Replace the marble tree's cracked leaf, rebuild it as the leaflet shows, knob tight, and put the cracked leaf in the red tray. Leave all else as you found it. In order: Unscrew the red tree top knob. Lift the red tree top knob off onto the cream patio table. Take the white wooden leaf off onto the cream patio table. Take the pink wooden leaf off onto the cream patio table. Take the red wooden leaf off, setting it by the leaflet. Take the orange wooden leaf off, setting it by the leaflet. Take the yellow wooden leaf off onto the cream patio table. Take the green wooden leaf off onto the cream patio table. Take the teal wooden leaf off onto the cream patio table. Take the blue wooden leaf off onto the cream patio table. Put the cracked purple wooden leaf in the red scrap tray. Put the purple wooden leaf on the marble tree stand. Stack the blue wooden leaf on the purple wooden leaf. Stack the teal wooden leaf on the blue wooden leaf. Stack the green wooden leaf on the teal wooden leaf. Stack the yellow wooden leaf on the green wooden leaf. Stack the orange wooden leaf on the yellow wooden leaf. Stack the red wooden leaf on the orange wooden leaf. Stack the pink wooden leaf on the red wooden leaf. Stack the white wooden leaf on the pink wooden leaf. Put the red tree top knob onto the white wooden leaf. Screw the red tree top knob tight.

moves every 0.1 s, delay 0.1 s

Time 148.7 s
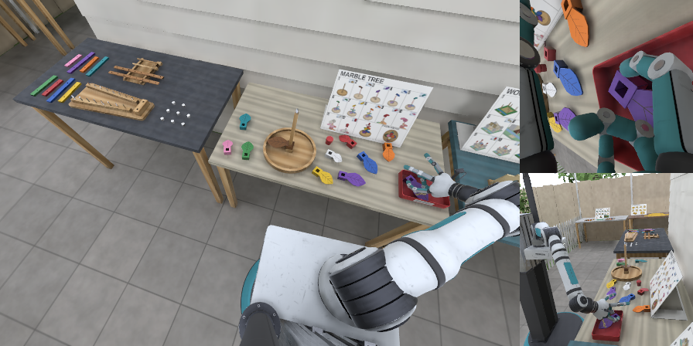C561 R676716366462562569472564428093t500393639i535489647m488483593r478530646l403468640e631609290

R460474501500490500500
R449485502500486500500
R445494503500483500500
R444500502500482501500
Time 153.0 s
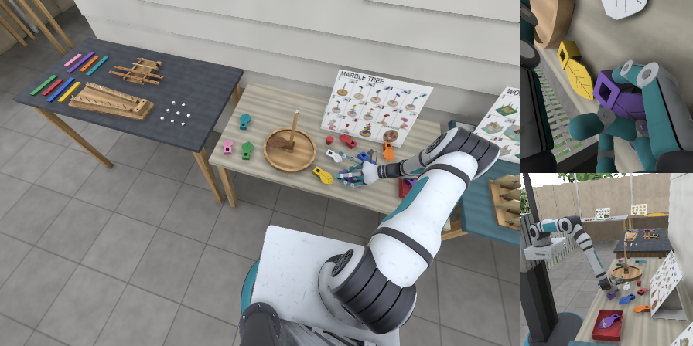C561 R599725372425562524530564429085t500393639i524491648m488483593r485520648l403468640e610600317

Ri487508493r511489493
Ri486510492r512490493
R500498499
R500490499
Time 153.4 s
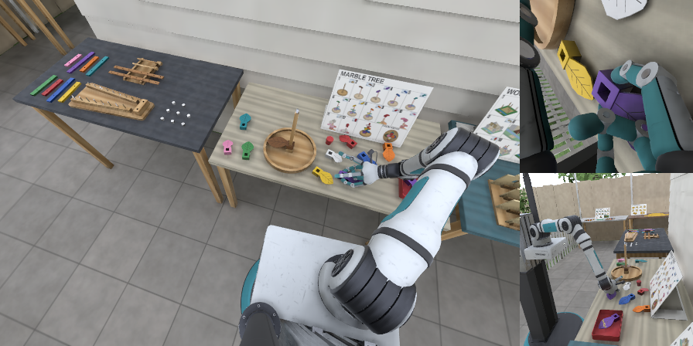C561 R599725372425562524530564429085t500393639i523491647m488483593r485518647l403468640e610600317

R500479500
R498467501499502498500
R495460501497505496500
R492458502494509494500
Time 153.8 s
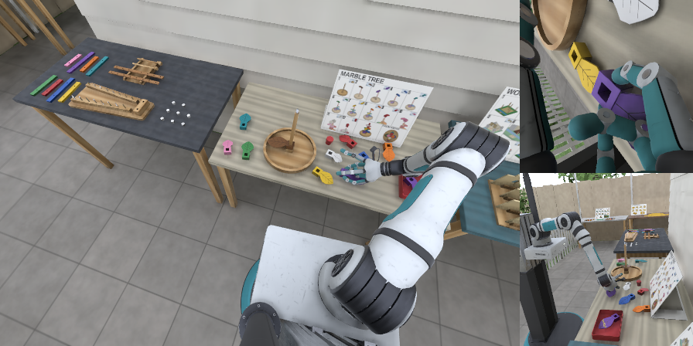C561 R599718372426563524529563428085t500393639i523492647m488483593r485518648l403468640e608593316

R490461504492512493500
R489466505492514492500
R488470505492514492500
R487471506493514492500
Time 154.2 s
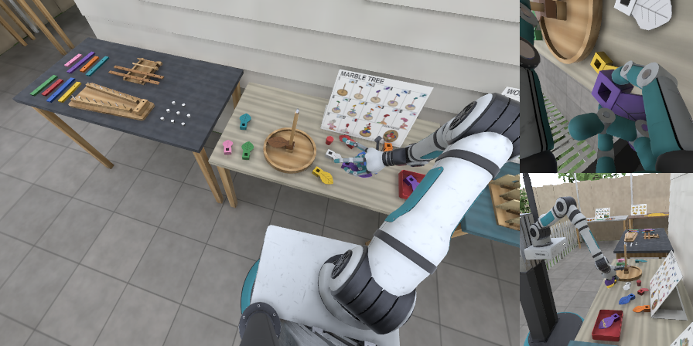C561 R596702374438572529522552418085t500393639i523492647m488483593r485518648l403468640e600571312

R486471507494515492500
R484471507495516492500
R483471508496516492500
R481471509497516492500
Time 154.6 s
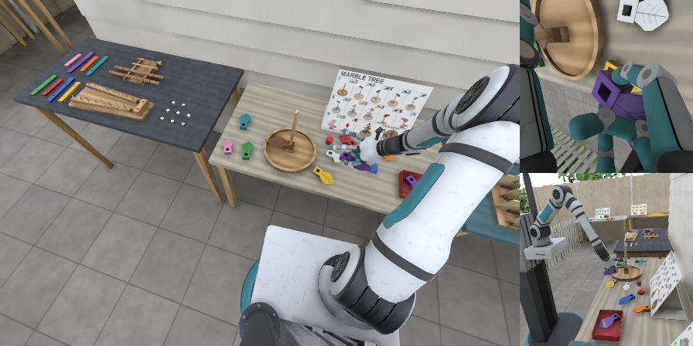C561 R590690378454582534508542410085t500393639i523492647m488483593r485518648l403468640e587555307

R480471510499517492500
R479471510500517493500
R478472511502517494500
R477473512503517495500
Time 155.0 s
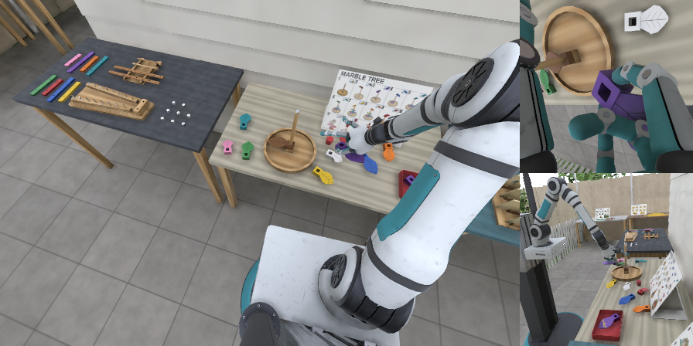C561 R582678382474587541489540409085t500393639i523492647m488483593r485518648l403468640e573543299

R476474511504517495500
R475474512506517496500
R475475513507517497500
R474476513508516499500
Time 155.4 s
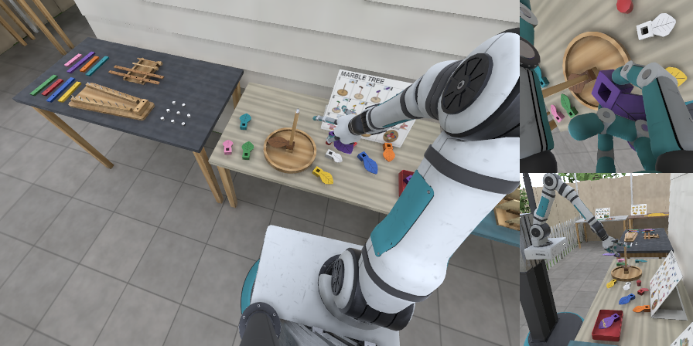C561 R573666388492585551469547417085t500393639i523492647m488483593r485518648l403468640e561536291

R474477513509516500500
R474478513509516500500
R474479514510516501500
R473480514511515502500
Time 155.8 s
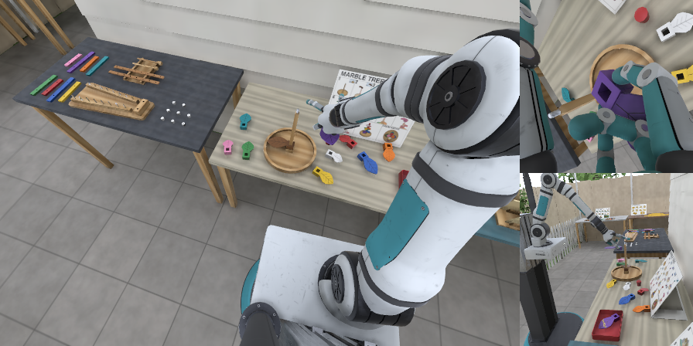C561 R562657395507579561451556433085t500393639i523492647m488483593r485518648l403468640e553533287

R473481515511514503500
R472483515511514504500
R471485515512513505500
R469489516510510504500
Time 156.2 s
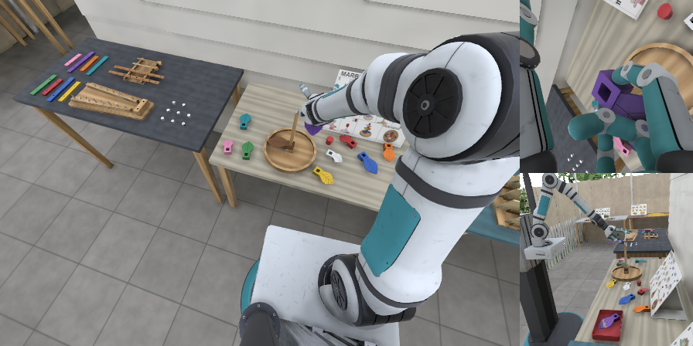C561 R550649402519569570436563456085t500393639i523492647m488483593r485518648l403468640e547533287

R470494517508506503500
R479502512
R489508506
R496506502
